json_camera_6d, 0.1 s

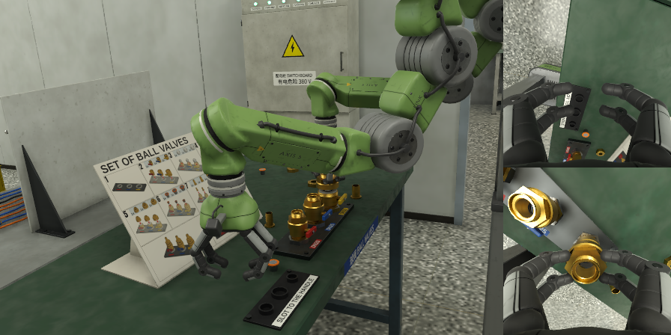R 212 36 1313, 8 96 28, -28 -25 93, 38, tips 18 -29 132, 18 25 131, -18 24 130, -18 -27 131. L -27 180 790, 8 95 29, -96 -1 27, 37, tips 19 27 130, 18 -26 131, -18 -26 130, -18 26 131. Base. Camera 532, -8 -95 -29
{"right": {"position": [0.212, 0.036, 1.313], "rotation": [-0.957, 0.150, -0.250, -0.281, -0.252, 0.926], "gripper": 0.038, "thumb": [0.018, -0.029, 0.132], "index": [0.018, 0.025, 0.131], "middle": [-0.018, 0.024, 0.130], "ring": [-0.018, -0.027, 0.131]}, "left": {"position": [-0.027, 0.180, 0.790], "rotation": [-0.263, 0.303, -0.916, -0.961, -0.005, 0.275], "gripper": 0.037, "thumb": [0.019, 0.027, 0.130], "index": [0.018, -0.026, 0.131], "middle": [-0.018, -0.026, 0.130], "ring": [-0.018, 0.026, 0.131]}, "base": [0.000, 0.000, 0.000]}

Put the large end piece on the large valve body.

{"right": {"position": [0.212, 0.039, 1.316], "rotation": [-0.956, 0.159, -0.247, -0.282, -0.260, 0.924], "gripper": 0.023, "thumb": [0.018, -0.025, 0.131], "index": [0.018, 0.014, 0.126], "middle": [-0.018, 0.015, 0.126], "ring": [-0.018, -0.013, 0.125]}, "left": {"position": [-0.026, 0.180, 0.790], "rotation": [-0.264, 0.303, -0.916, -0.961, -0.005, 0.275], "gripper": 0.037, "thumb": [0.019, 0.026, 0.130], "index": [0.018, -0.027, 0.131], "middle": [-0.018, -0.026, 0.130], "ring": [-0.018, 0.026, 0.131]}, "base": [0.000, 0.000, 0.000]}
